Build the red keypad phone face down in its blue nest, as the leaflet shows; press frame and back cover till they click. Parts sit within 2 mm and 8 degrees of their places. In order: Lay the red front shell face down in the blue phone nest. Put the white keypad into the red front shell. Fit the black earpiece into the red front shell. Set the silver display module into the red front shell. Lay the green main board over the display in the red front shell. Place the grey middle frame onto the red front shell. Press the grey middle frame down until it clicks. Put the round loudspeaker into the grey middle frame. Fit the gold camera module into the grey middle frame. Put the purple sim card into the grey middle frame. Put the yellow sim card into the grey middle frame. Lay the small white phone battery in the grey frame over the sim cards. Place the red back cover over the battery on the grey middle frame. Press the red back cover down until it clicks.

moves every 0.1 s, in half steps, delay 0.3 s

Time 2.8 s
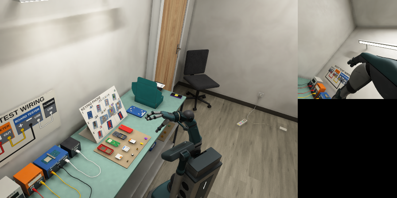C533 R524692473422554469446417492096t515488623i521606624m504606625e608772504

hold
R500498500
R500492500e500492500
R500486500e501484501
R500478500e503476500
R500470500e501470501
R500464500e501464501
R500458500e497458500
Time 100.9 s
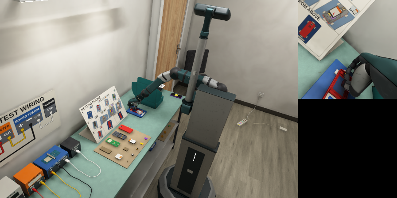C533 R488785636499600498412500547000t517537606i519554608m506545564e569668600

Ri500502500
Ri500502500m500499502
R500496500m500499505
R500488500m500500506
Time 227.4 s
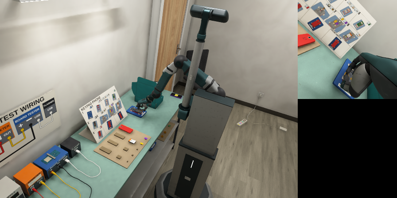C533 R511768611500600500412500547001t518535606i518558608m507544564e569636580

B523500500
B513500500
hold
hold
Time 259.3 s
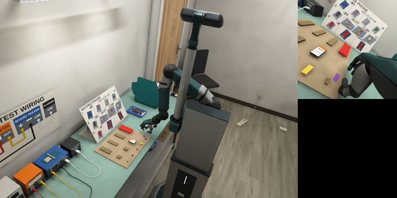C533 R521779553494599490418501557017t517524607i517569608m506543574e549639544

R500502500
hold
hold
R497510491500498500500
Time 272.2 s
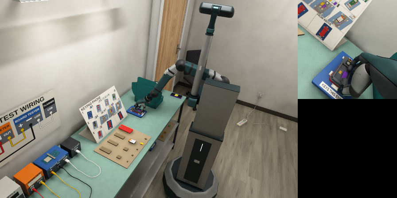C533 R505783629495599488410501543016t517525607i517569608m506543573e579656614

R506476511500502500500
R504480510500502500500
R503488506
R503494503
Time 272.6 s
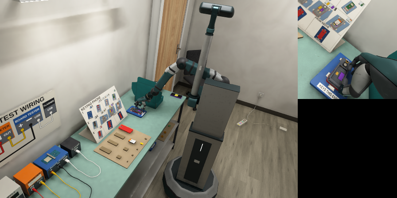C533 R506778630495599488410501544016t517525607i517569608m506543574e581651614

hold
hold
R500498500
hold
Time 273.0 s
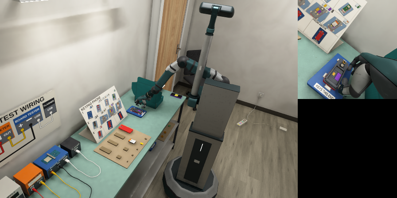C533 R507776631495599488410501545016t517525607i517569608m506543574e582649614

R503492500500500503500
R509480497501500507500
R517460495503500511500
R527442490505500517500
R534424489507500521500
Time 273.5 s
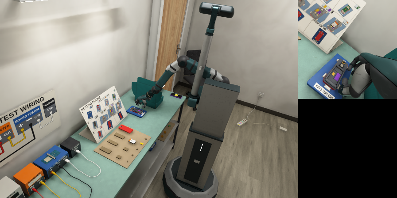C533 R507774631494599489411499545016t517525607i517569608m506543574e582648614

R541410488508500526500
R543404486508500528500
R544402485508500528500
R543404484508500528500
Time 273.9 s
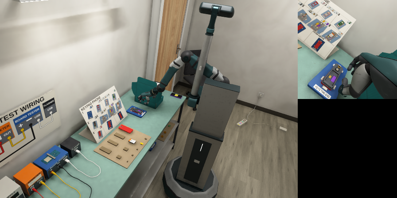C533 R512761630480598493412486544016t517525607i517569608m506543574e586637613

R543404484508500528500
R541406485508500528500
R540408486510500527500
R536420488507500524500
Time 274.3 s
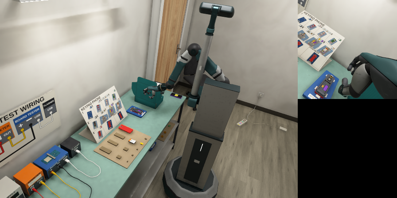C533 R521740627460592499417465543016t517525607i517569608m506543574e596622610

R527438490505500520500
R517458495504500513500
R510476496503500509500
R506488497
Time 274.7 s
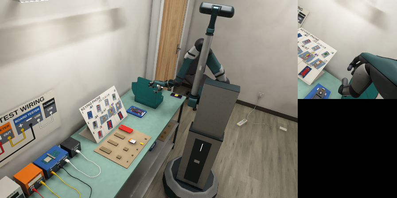C533 R528722625444583503425448540016t517525607i517569608m506543574e607611607

R501494499
hold
hold
hold
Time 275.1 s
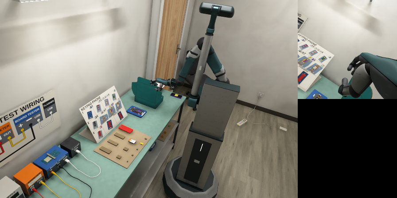C533 R530717624440580505428443539016t517525607i517569608m506543574e610608606

B500500495
B500500483
B500500469
R501500501 B500500464
B500500473
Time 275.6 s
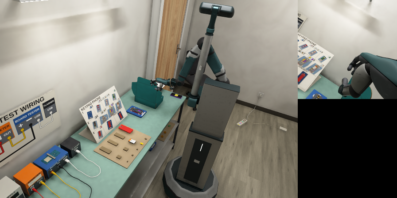C533 R530717625440580505428443540016t517525607i517569608m506543574e610608606

B498500489
B492500499
B483500502
R499500496 B473500502
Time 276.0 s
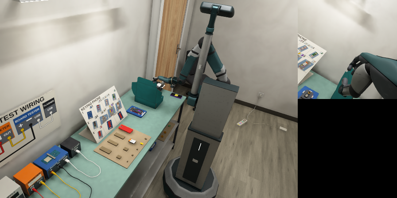C533 R535717636441580510432443546016t517525607i517569608m506543574e613608610

B464500502
B455500502
B448500502
B441500502
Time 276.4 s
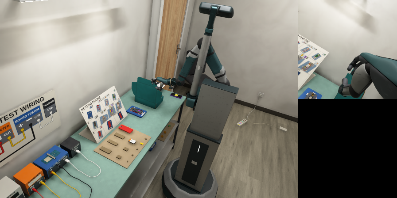C533 R531717628441580510432443546016t517525607i517569608m506543574e610608604

B436500502
B432500502
B430500502
B428500502
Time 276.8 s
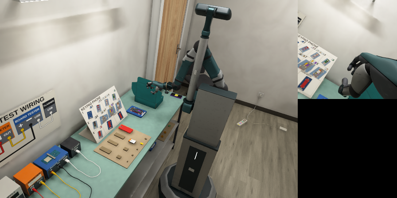C533 R520717608440580510431443545016t517525607i517569608m506543574e600608585

B428500502
B430500502
B433500502
B437500502
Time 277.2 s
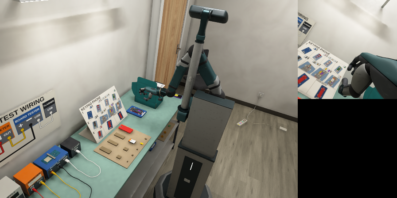C533 R506717581440580510431443545016t517525607i517569608m506543574e586608559

B442500502
B449500502
B457500502
B465500501
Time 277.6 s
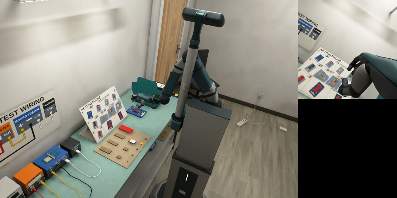C533 R493717556440580509431443545016t517525607i517569608m506543574e573608534

B475500501
B484500500
hold
hold
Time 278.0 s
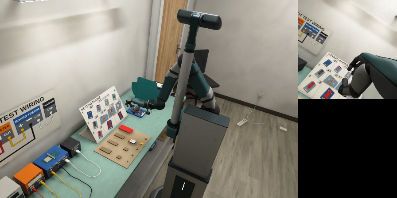C533 R485717540440580509431443544016t517525607i517569608m506543574e564608517

hold
hold
hold
R506512497499500496500
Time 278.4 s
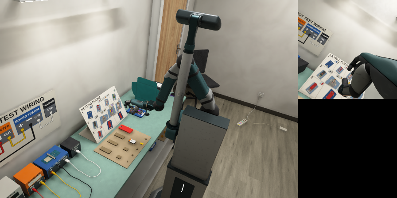C533 R483717538440580509431443544016t517525607i517569608m506543574e562608514

R516526496497500491500
R527546493495500486500
R534564489495500480500
R543578486492500474500
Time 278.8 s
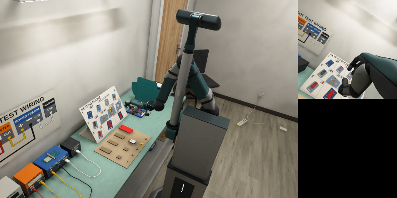C533 R484719537442581508430445545016t517525607i517569608m506543574e562608514

R547586485490500473500
R550590485490500473500
R550592485490500470500
R548592486490500470500
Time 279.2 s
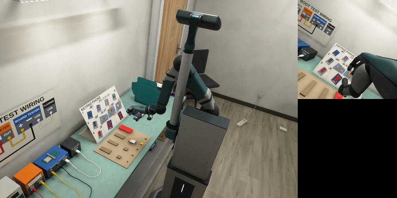C533 R492733535455589504422458547016t517525607i517569608m506543574e558612515

R548590486490500470500
R550590485490500470500
R547590485489500472500
R541586488492500474500
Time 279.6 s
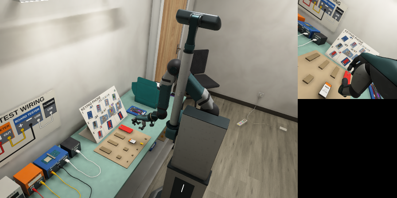C533 R503753532474596498416478549016t517525607i517569608m506543574e551620519

R534576492495500480500
R521560496497500489500
R509542497499500496500
R501524499
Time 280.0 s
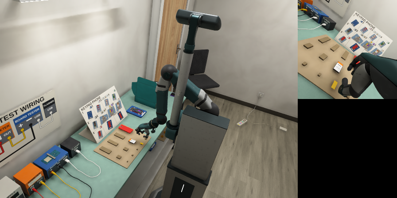C533 R513771529493599491413498550016t517525607i517569608m506543574e543630522

R500512500
R501506501
hold
hold
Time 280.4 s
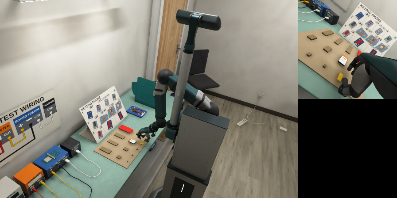C533 R515779528496599490413501550016t517525607i517569608m506543574e539639524

hold
R497510497
R496522496499500499500
R494526497
R496526499
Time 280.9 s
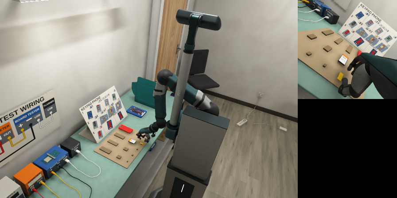C533 R515780528496599490413501550016t517525607i517569608m506543574e538640524

R499522499
R500518500
R500514500
R500508500
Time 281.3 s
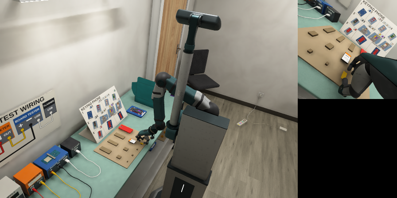C533 R514786527497599489413502550016t517525607i517569608m506543574e536644524

R500504500
hold
R501500499500500500500t500505500i500495500
hold
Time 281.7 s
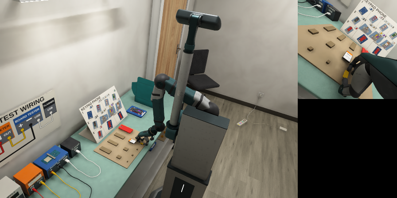C533 R514788528496599489413502550016t517525607i517569608m506543574e535647525

Ri500495500
Rt500501500i500495500
R500500500t500499499i500498499
Rt500500498i500498498m500500497
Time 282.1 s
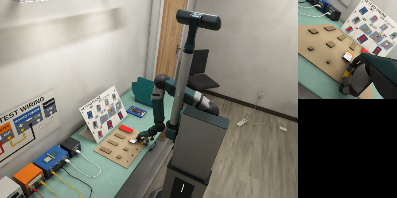C533 R514788527496599489413502550011t517529607i517565608m506543574e535648525

hold
Rt501504499i501497499m500500497
R500496500i500497500m500500497
R501490501t500503500m500500497
R506488509500504500500m500500497
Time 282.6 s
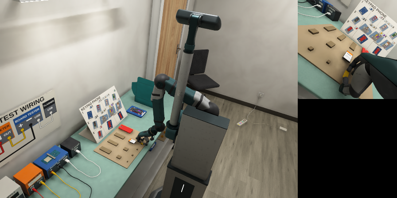C533 R514788527496599489413502550010t517528606i518563607m506543572e535648525

R511492520500506500500m500500497
R515500524500508500500
R514506520500506500500
R510512513500504500500
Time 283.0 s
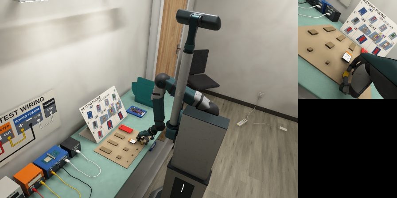C533 R515786528496599489414502551009t518529606i518563608m506543568e536646525

R503514506
R500514503
R501510501
R501506501
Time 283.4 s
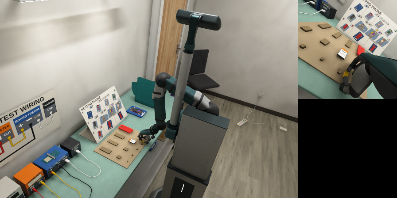C533 R517787532496599490416502554009t518530607i518563608m506543566e537647529

hold
Rt500501499i500499499
Rt499500500i500500501
Rt500498500i500502500
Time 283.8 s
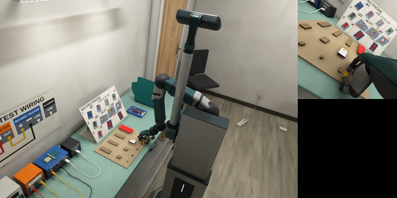C533 R517789532496599490416502555008t518530607i518563608m506543566e536649529

Rt499495500i499504500
Rt500493500i499507500m500500502
Ri499508501m500500505
Rt500495501i499507501m500500506
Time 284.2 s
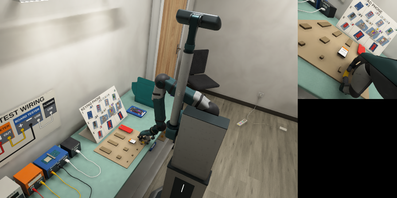C533 R517790532496599490416502555009t517529606i518563607m506543566e536649529

Rm500500505
R500500500m500500503
R500498500t500501500i500500501
R500496500t500504499i501497500m500500499
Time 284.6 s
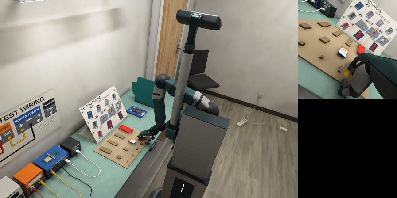C533 R517790532496599490416502555019t517522606i517570607m506543572e536649529

Rm500500497
R500496500t500502500i500498500
Rt499495502i499505502m500500499
R500496500t498489504i498511504m500500503
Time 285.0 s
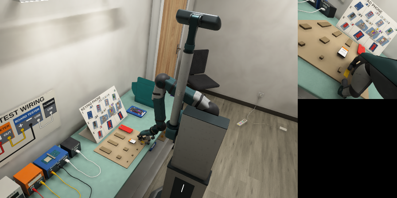C533 R517789532496599490416502555018t517524606i517570608m506543573e536649529

Rt498488504i498512504
R500498500
R500498500
R500498500i499503501
